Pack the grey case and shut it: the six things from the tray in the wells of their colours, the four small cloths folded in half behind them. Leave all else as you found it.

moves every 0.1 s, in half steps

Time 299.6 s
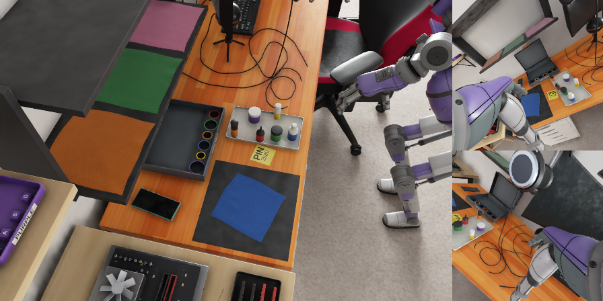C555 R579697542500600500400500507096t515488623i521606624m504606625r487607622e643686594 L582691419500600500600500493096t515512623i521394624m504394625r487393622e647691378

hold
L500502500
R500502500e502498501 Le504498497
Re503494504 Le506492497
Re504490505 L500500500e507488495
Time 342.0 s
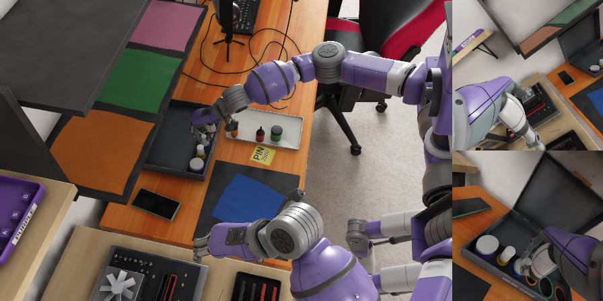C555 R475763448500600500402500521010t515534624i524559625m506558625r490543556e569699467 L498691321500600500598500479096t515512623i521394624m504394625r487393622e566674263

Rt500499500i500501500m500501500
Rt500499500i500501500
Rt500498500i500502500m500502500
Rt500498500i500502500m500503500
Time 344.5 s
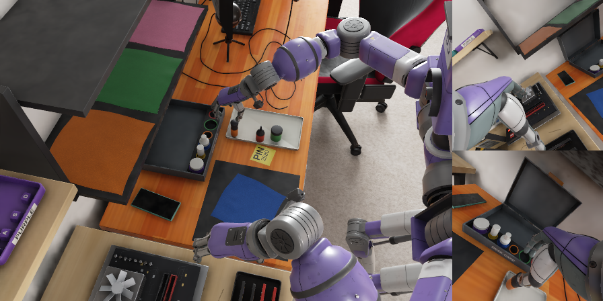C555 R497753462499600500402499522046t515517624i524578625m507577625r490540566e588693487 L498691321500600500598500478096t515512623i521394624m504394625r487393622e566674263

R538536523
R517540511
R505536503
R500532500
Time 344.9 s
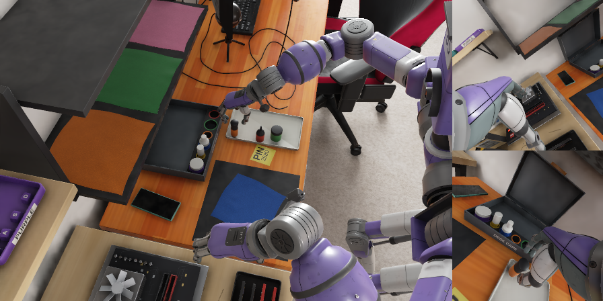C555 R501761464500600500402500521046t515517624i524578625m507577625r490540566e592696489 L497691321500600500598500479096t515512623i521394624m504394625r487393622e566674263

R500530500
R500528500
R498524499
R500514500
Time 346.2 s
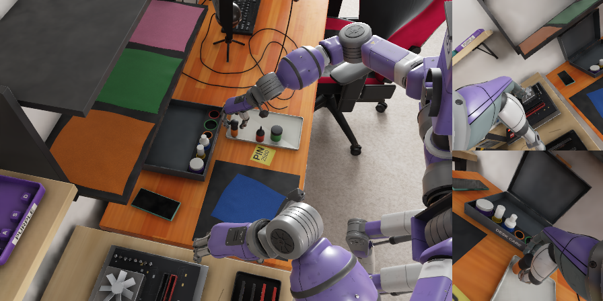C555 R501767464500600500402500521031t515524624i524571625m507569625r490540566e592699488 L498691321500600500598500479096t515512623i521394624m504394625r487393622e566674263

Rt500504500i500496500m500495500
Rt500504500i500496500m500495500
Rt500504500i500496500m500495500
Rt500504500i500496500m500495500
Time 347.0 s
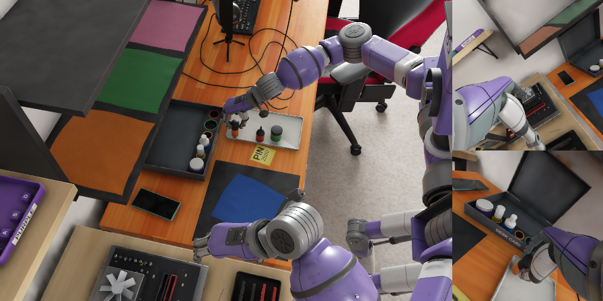C555 R501767464500600500402500521022t515526625i524562626m507563626r490540566e592699488 L498691321500600500598500479096t515512623i521394624m504394625r487393622e566674263

Rt501509498i499497499m500496498r500500499
Rt501514497i499496499m499494498r500500497
Rt501512497
Ri499494498r500500497
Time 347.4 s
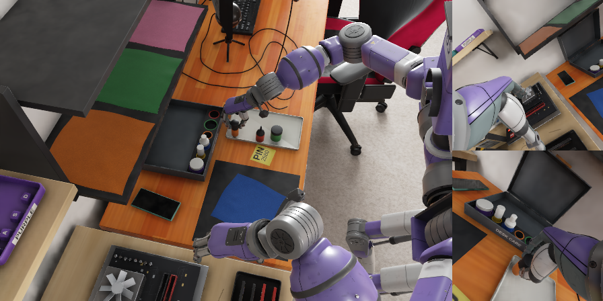C555 R501767464500600500402500521019t515528624i524563626m506562625r490541563e592699488 L498691321500600500598500479096t515512623i521394624m504394625r487393622e566674263

Rt501509498r500500497
hold
Rr500500497
hold
Rt500511498i499495499r500501497
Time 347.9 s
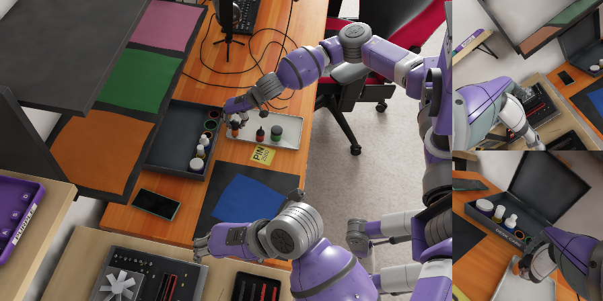C555 R501767464500600500402500521019t515528624i524562625m506561625r490541559e592699488 L498691321500600500598500479096t515512623i521394624m504394625r487393622e566674263

R500494500
R500482500
R500462500r500501498
R500442500
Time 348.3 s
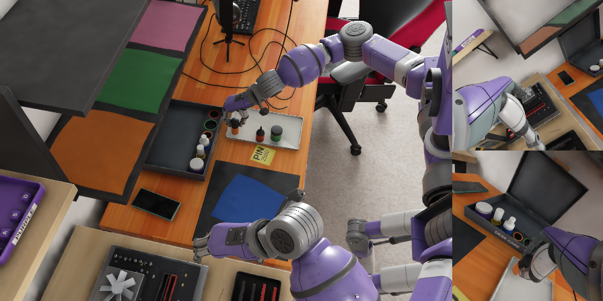C555 R501763464500600500402500522019t515528625i524562626m506561625r490542557e592697489 L497691321500600500598500479096t515512623i521394624m504394625r487393622e566674263

R496436498
R492448498e493470501
R478458495e481478492
R457466490e465486481
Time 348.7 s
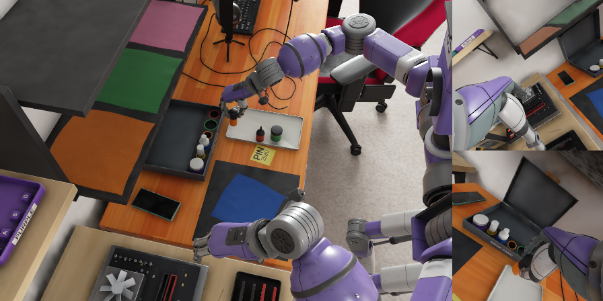C555 R499751463500600500402500521019t515528625i524562626m506561625r490542556e591692489 L498691321500600500598500478096t515512623i521394624m504394625r487393622e566674263

R440478485
R432492483
R432504483
R436522483t500512496i499494498m500494497r500501500
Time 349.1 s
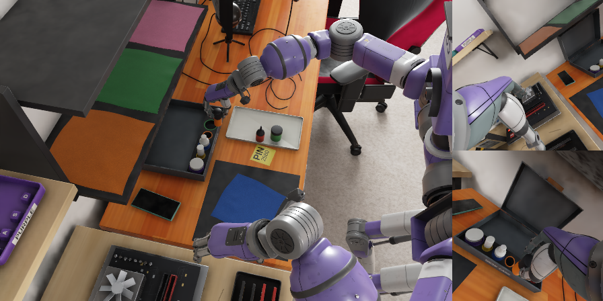C555 R484749460500600500402500521019t515528625i524562626m506561625r490542556e579691480 L498691321500600500598500479096t515512623i521394624m504394625r487393622e566674263

R449534488t500514496i499493498
R472540494m500493497
R489532499t501514496
R497516501t501512497i499494498m500494498
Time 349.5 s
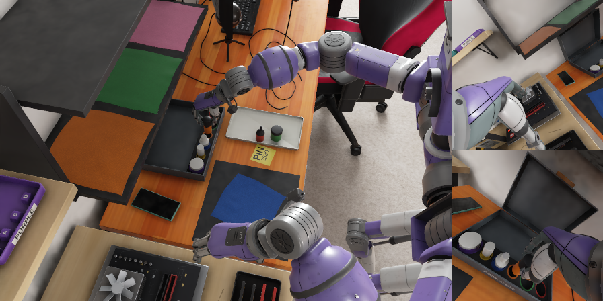C555 R477756458501600500402501521018t514528624i524562625m506561625r490543556e573695473 L497691321500600500598500479096t515512623i521394624m504394625r487393622e566674263

R500504500t500510497i499495498m500495498
hold
hold
R500504500t501510498
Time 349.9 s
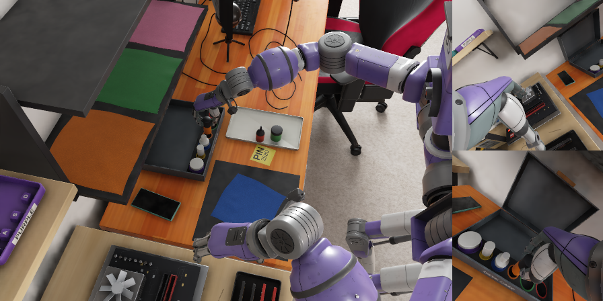C555 R477756458500600500402500521019t514528624i524562625m506561625r490543556e573695473 L498691321500600500598500478096t515512623i521394624m504394625r487393622e566674263

R498506499
R499508497
R499508497
R501512498
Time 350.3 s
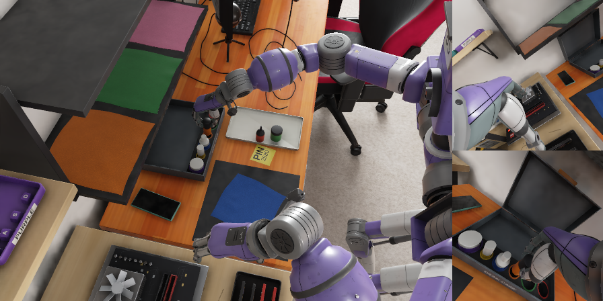C555 R477758458500600500402500521019t514528624i524562625m506561625r490543556e572696473 L498691321500600500598500479096t515512623i521394624m504394625r487393622e566674263

R500514500
R500514500
R500514500
R500516500
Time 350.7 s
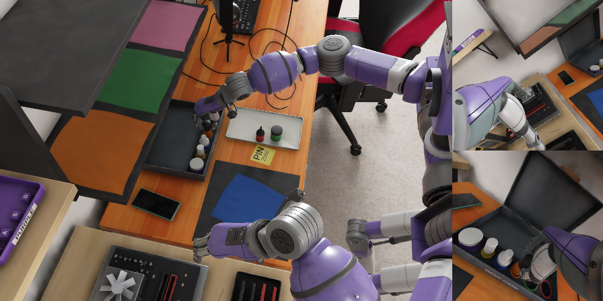C555 R477761458500600500402500521019t514528624i524562625m506561625r490543556e572698472 L498691321500600500598500479096t515512623i521394624m504394625r487393622e566674263

R500516500
R500514500
R500514500
R500516500
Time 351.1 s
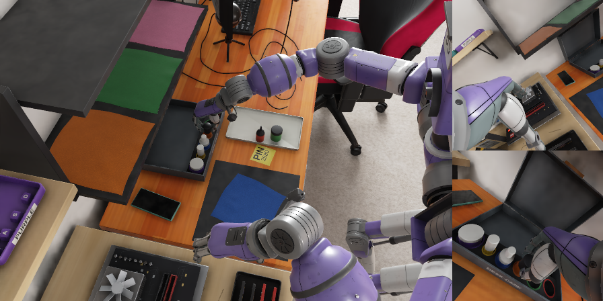C555 R477764458500600500402500521019t514528624i524562625m506561625r490543556e572699472 L498691321500600500598500479096t515512623i521394624m504394625r487393622e566674263

R500514500
R500508500
hold
hold
hold
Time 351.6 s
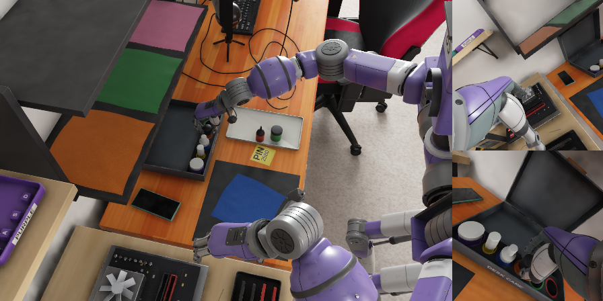C555 R477766458500600500402500521019t514528624i524562625m506561625r490543556e572700471 L498691321500600500598500479096t515512623i521394624m504394625r487393622e566674263

Rt501505499i500498500m500498499
Rt500499500i500499500m500499500
Ri500501500m500501500
Rt500498500i500502500m500502500
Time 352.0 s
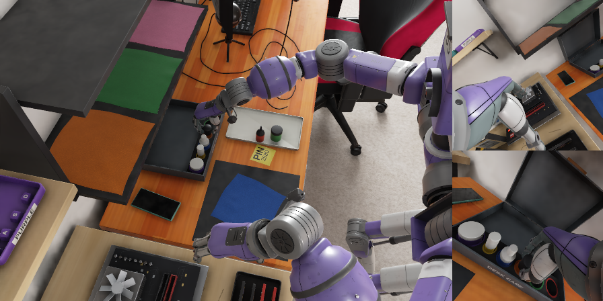C555 R477766458500600500402500521022t514526625i524563625m506562625r490543556e572700471 L498691321500600500598500479096t515512623i521394624m504394625r487393622e566674263

Rt500498500i500503500m500503500
Rt500497500i500503500m500503500
Rt500493500i500508500m500509500r500498504
Rt501495500r500499505
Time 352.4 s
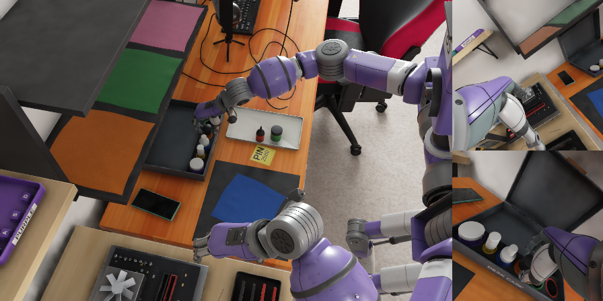C555 R477766458500600500402500521033t514521625i524569625m506569625r490542558e572700471 L498691321500600500598500479096t515512623i521394624m504394625r487393622e566674263

Rt501497500i500506500m500507500r500499505
Rr500499505
Rr500499505
Rr500499504
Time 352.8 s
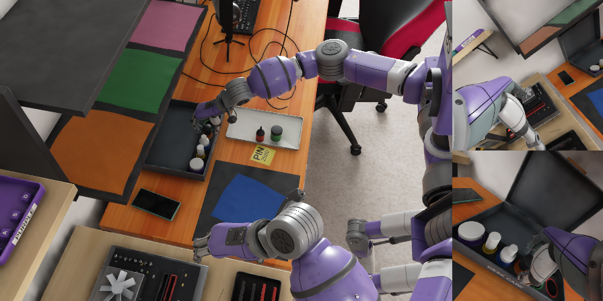C555 R477766458500600500402500521039t515520625i524573625m506573625r490541564e572700471 L498691321500600500598500479096t515512623i521394624m504394625r487393622e566674263

hold
hold
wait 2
R500482500
R500462500
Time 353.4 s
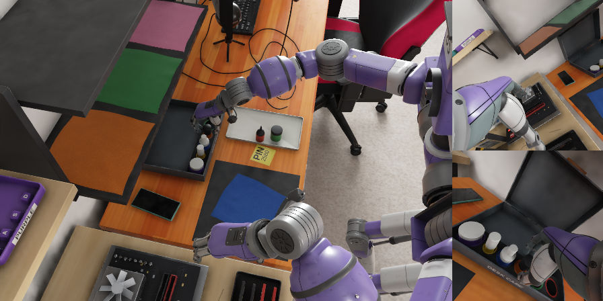C555 R477765458500600500402500521039t515520625i524573625m506573625r490541566e572700471 L497691321500600500598500479096t515512623i521394624m504394625r487393622e566674263

R500448500
R503448499500502500500t500498500i500503500m500503500
R518452501500508500500t500492500i500509500m500508500
R540462501500514500500t500492500m500508500
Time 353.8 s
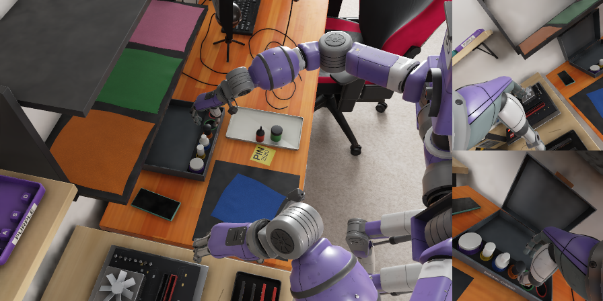C555 R478754458500600500403500524044t515518625i524576625m506577625r490541566e574695475 L497691321500600500598500479096t515512623i521394624m504394625r487393622e566674263

R566478504500518500500
R584494505498520499500
R594502503498520499500
R595504502499518497500
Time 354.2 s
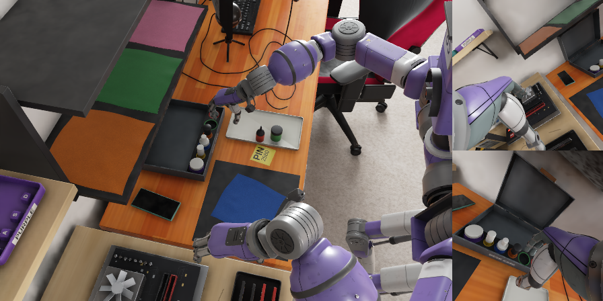C555 R495751459499600500407499538055t515512625i524582625m506582625r490541566e585693485 L498691321500600500598500478096t515512623i521394624m504394625r487393622e566674263

R594504503501518498500
R594504503501520498500
R594504503499520497500
R594502503499520497500
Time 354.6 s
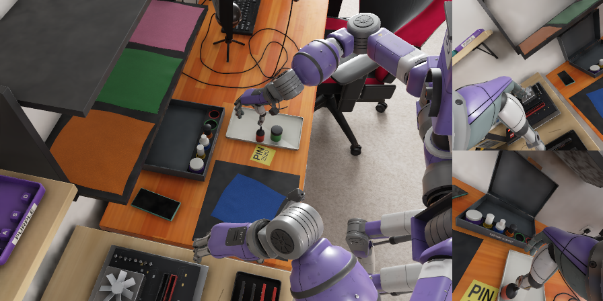C555 R516752459499600500414499551055t515512625i524582625m506582625r490541566e598693492 L498691321500600500598500478096t515512623i521394624m504394625r487393622e566674263

R596502504499520497500e554492523
R591508504498518499500e553490520
R563522502e535502510
R531540501499504497500
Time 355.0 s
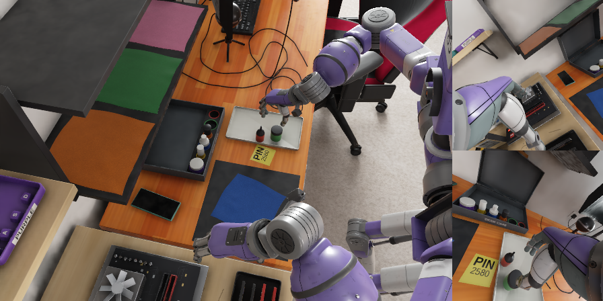C555 R534754460499600500420499561055t515512625i524582625m506582625r490541566e608692496 L498691321500600500598500478096t515512623i521394624m504394625r487393622e566674263

R518546501
R516548500501500498500
R509542500
R503536499
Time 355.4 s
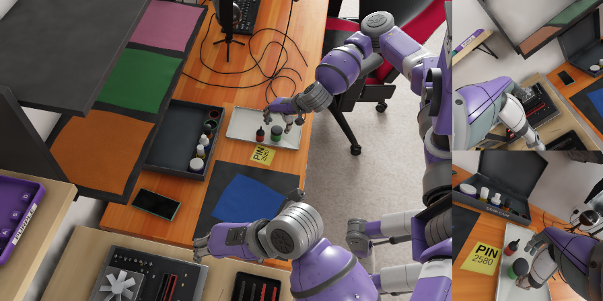C555 R537763460500600500421500561055t515512625i524582625m506582625r490541566e609696496 L498691321500600500598500479096t515512623i521394624m504394625r487393622e566674263

R500530500
R500524500
R500514500
R500504500
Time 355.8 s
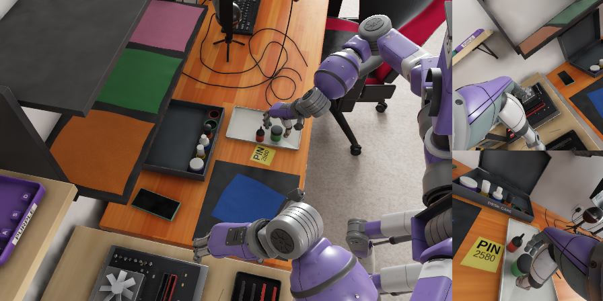C555 R537769460500600500421500561055t515512625i524582625m506582625r490541566e609698496 L498691321500600500598500479096t515512623i521394624m504394625r487393622e566674263

hold
hold
Rt500507500i500495500m500495500
hold
Ri500495500m500495500
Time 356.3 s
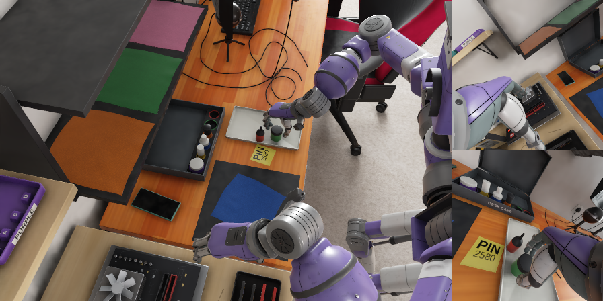C555 R537769460500600500421500561047t515516625i524578625m506578625r490541566e609698496 L498691321500600500598500479096t515512623i521394624m504394625r487393622e566674263

Rt500505500i500495500m500495500
Rt500504500i500495500m500495500
Rt500504500i500495500m500495500
Rt500504500i500495500m500495500
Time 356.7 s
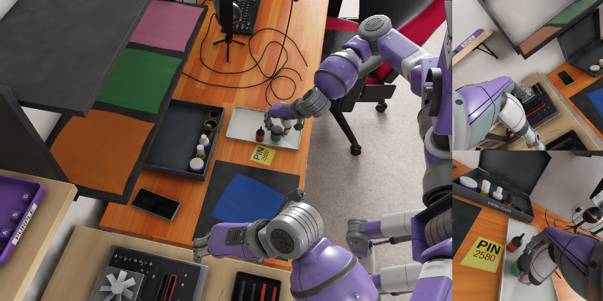C555 R537769460500600500421500561037t515521625i524573625m506573625r490541566e609698496 L498691321500600500598500479096t515512623i521394624m504394625r487393622e566674263

Rt500501500i500495500m500495500
Rt500503499i500499499m500499499
Rt501509498i499497499m500498499r500500499
Rt501515497i499496499m500496498r500500497
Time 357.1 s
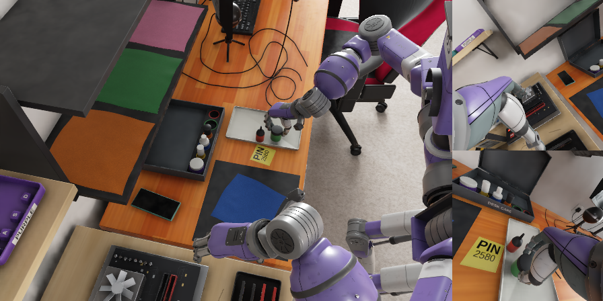C555 R537769460500600500421500561034t515522624i524571625m506571625r490541565e609698496 L498691321500600500598500479096t515512623i521394624m504394625r487393622e566674263

Rt501515497i499493499m500494498
Ri499492499m500493498r500500497
Rr500500497
hold
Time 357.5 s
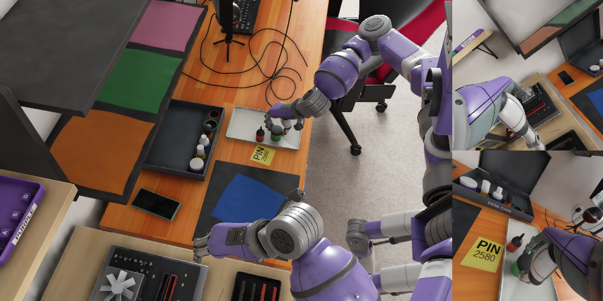C555 R537769460500600500421500561033t515523624i524571626m506571625r490541562e609698496 L498691321500600500598500479096t515512623i521394624m504394625r487393622e566674263

Rt501514497i499492498r500500497
hold
R500494500r500501497
R500482500
R500462500
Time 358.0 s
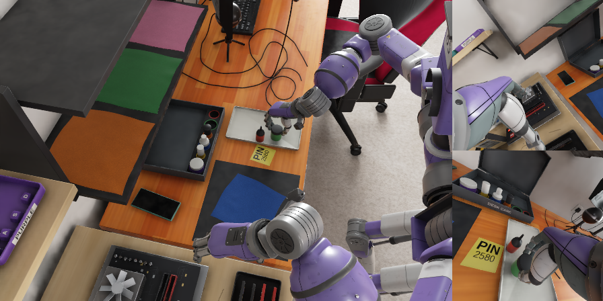C555 R537767460500600500421500561033t515523624i524571625m506571625r490541558e609697496 L498691321500600500598500479096t515512623i521394624m504394625r487393622e566674263

R500442500r500501498
R497426501
R492416502
R472426505500496500500
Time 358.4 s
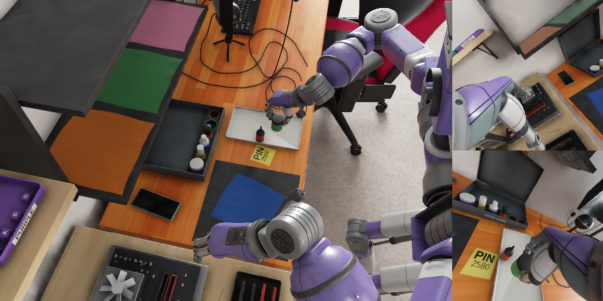C555 R536752460500600500421500561033t515523624i524571625m506571625r490542556e610692497 L498691321500600500598500479096t515512623i521394624m504394625r487393622e566674263

R445446509500490500500e477476496
R427474513500482500500e466484491
R415490513500478500500
R414498515500476500500
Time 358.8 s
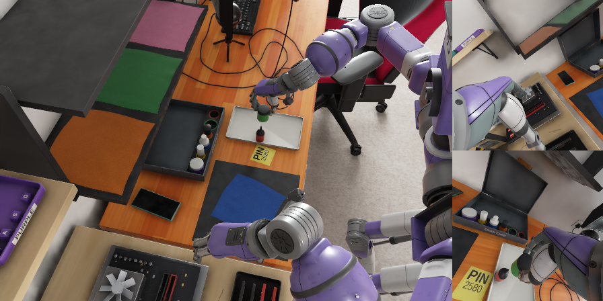C555 R522744462500600500414500551033t515523624i524571625m506571625r490542556e604689495 L498691321500600500598500479096t515512623i521394624m504394625r487393622e566674263

R414500515500476500500
R413500514499476502500
R412500516501476503500
R413502517501476503500
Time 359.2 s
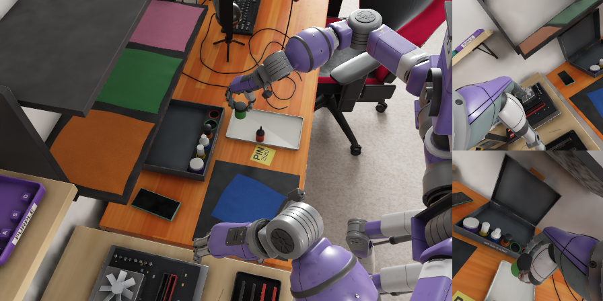C555 R505744465501600499407501537033t515523624i524571625m506571625r490542556e594689491 L498691321500600500598500479096t515512623i521394624m504394625r487393622e566674263

R412502516501474503500
R415508513499480502500
R420522513
R440536510502498501500
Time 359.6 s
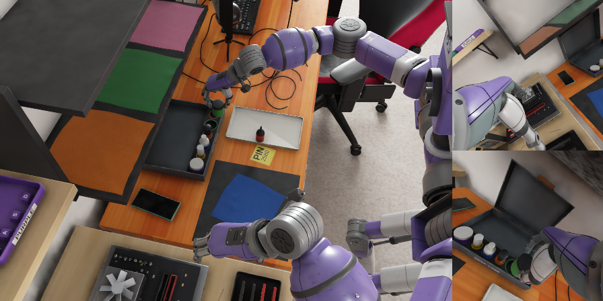C555 R485746469500600499402501522033t515523624i524571625m506571625r490542556e581691482 L498691321500600500598500479096t515512623i521394624m504394625r487393622e566674263

R467542507
R489544503
R495544502
R496532500
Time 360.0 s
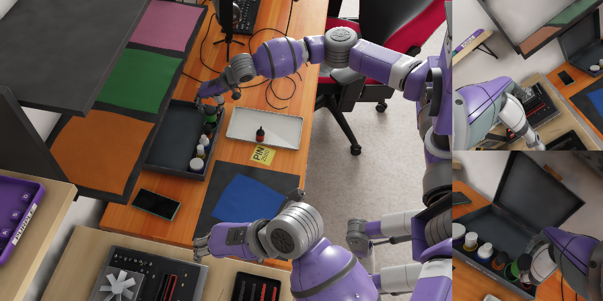C555 R480755470500600500402500522033t515523624i524571625m506571625r490542556e577695478 L498691321500600500598500478096t515512623i521394624m504394625r487393622e566674263

R498516499
hold
hold
R500504500
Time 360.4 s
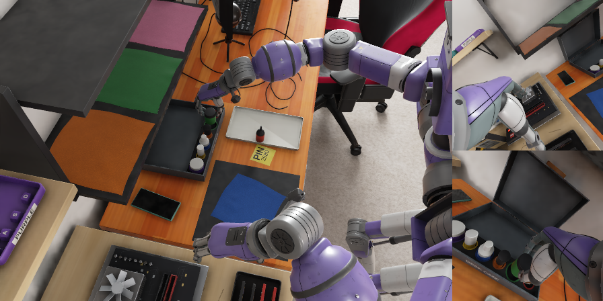C555 R480757470500600500402500522033t515523624i524571625m506571625r490542556e577696477 L498691321500600500598500479096t515512623i521394624m504394625r487393622e566674263

R499506502
R500508500
R501508498
R501512498
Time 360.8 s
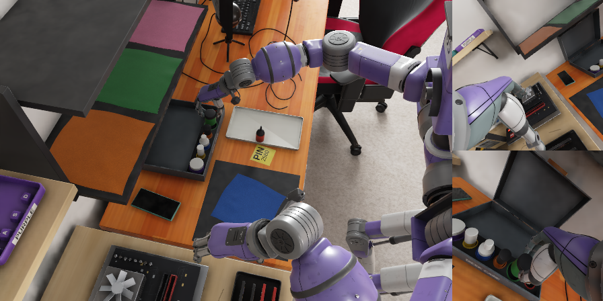C555 R480759470500600500402500522033t515523624i524571625m506571625r490542556e576697477 L498691321500600500598500479096t515512623i521394624m504394625r487393622e566674263

R500514500
R500514500
R500512500
R500512500
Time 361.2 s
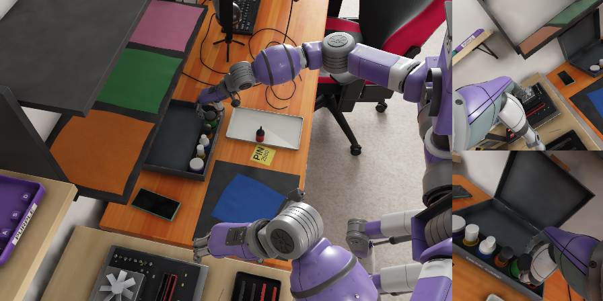C555 R480762470500600500402500522033t515523624i524571625m506571625r490542556e576698476 L498691321500600500598500479096t515512623i521394624m504394625r487393622e566674263

R500514500
R500516500
R500514500
R500514500
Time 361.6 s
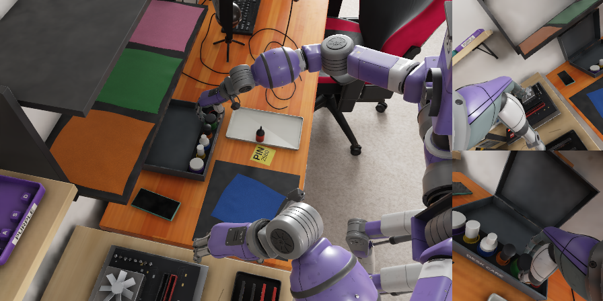C555 R480765470500600500402500522033t515523624i524571625m506571625r490542556e576700476 L498691321500600500598500479096t515512623i521394624m504394625r487393622e566674263

R500512500
R499508502
hold
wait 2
Rt500507498i500496499m500497499
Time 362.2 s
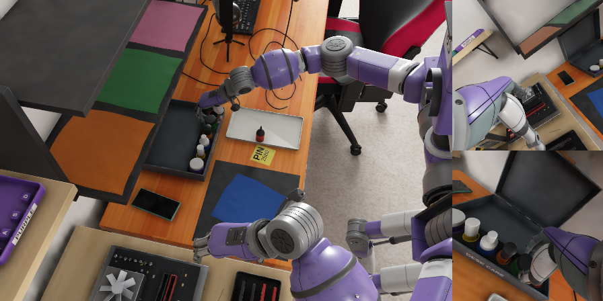C555 R479767470500600500402500522033t515523624i524571625m506571625r490542556e576701475 L498691321500600500598500479096t515512623i521394624m504394625r487393622e566674263

Rt500501500i500499500m500499500
Rt500499500i500501500m500501500
Rt500499500i500502500m500502500
Rt500499500i500503500m500503500
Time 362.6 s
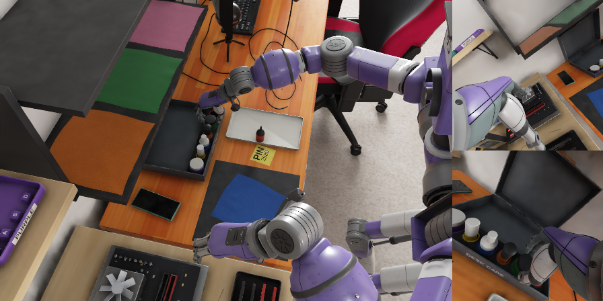C555 R479767470500600500402500522036t515521624i524572625m506572625r490542556e576701475 L498691321500600500598500479096t515512623i521394624m504394625r487393622e566674263

Rt500498500i500503500m500503500
Rt500494500i500506500m500506500r500499504
Rr500499505
Rr500499505
